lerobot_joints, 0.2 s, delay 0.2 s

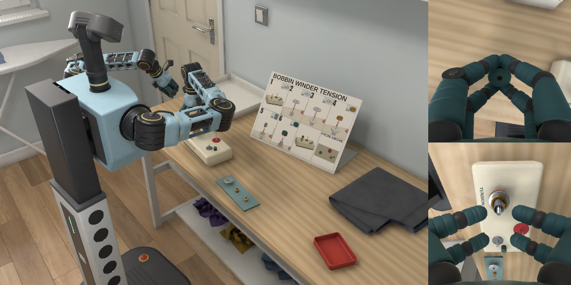R joints 78 8 -79 83 77 -98 86, 456 36 131, 0 -1 -100, 98 -22 0, 23, tips 19 -20 109, 19 20 109, -19 20 109, -19 -20 109. L joints 67 67 -66 127 59 -81 151, 495 238 177, 50 0 -86, 5 -100 3, 0, tips 19 6 131, 19 -6 131, -19 -6 131, -19 5 131. Torso joints 662. Base. Camera -474 -1162 1032, 54 63 -56, 74 -67 -5
{"right_j1.pos": 77.9, "right_j2.pos": 7.7, "right_j3.pos": -78.9, "right_j4.pos": 83.1, "right_j5.pos": 76.5, "right_j6.pos": -98.0, "right_j7.pos": 86.0, "right_grip.pos": 21, "right_thumb_x.pos": 18.6, "right_thumb_y.pos": -19.8, "right_thumb_z.pos": 109.2, "right_index_x.pos": 18.6, "right_index_y.pos": 19.9, "right_index_z.pos": 109.2, "right_middle_x.pos": -18.6, "right_middle_y.pos": 19.9, "right_middle_z.pos": 109.2, "right_ring_x.pos": -18.6, "right_ring_y.pos": -20.0, "right_ring_z.pos": 109.2, "left_j1.pos": 67.1, "left_j2.pos": 66.7, "left_j3.pos": -65.6, "left_j4.pos": 126.7, "left_j5.pos": 59.3, "left_j6.pos": -81.2, "left_j7.pos": 151.3, "left_grip.pos": 0, "left_thumb_x.pos": 19.1, "left_thumb_y.pos": 5.6, "left_thumb_z.pos": 130.6, "left_index_x.pos": 18.6, "left_index_y.pos": -5.8, "left_index_z.pos": 130.7, "left_middle_x.pos": -18.6, "left_middle_y.pos": -6.2, "left_middle_z.pos": 130.8, "left_ring_x.pos": -18.6, "left_ring_y.pos": 5.4, "left_ring_z.pos": 130.8, "t1.pos": 662.3, "forward.pos": 0.0, "left.pos": 0.0, "turn_left.pos": 0.0}

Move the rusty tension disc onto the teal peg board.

{"right_j1.pos": 73.9, "right_j2.pos": 7.9, "right_j3.pos": -81.4, "right_j4.pos": 81.9, "right_j5.pos": 73.5, "right_j6.pos": -93.9, "right_j7.pos": 85.0, "right_grip.pos": 21, "right_thumb_x.pos": 18.6, "right_thumb_y.pos": -19.9, "right_thumb_z.pos": 109.3, "right_index_x.pos": 18.6, "right_index_y.pos": 19.6, "right_index_z.pos": 109.5, "right_middle_x.pos": -18.6, "right_middle_y.pos": 19.6, "right_middle_z.pos": 109.5, "right_ring_x.pos": -18.6, "right_ring_y.pos": -19.8, "right_ring_z.pos": 109.5, "left_j1.pos": 67.1, "left_j2.pos": 66.7, "left_j3.pos": -65.6, "left_j4.pos": 126.7, "left_j5.pos": 59.3, "left_j6.pos": -81.2, "left_j7.pos": 151.3, "left_grip.pos": 0, "left_thumb_x.pos": 18.9, "left_thumb_y.pos": -2.1, "left_thumb_z.pos": 127.2, "left_index_x.pos": 18.6, "left_index_y.pos": 6.9, "left_index_z.pos": 124.5, "left_middle_x.pos": -18.6, "left_middle_y.pos": 7.0, "left_middle_z.pos": 124.4, "left_ring_x.pos": -18.6, "left_ring_y.pos": -7.1, "left_ring_z.pos": 124.5, "t1.pos": 662.2, "forward.pos": 0.1, "left.pos": 0.1, "turn_left.pos": 0.0}
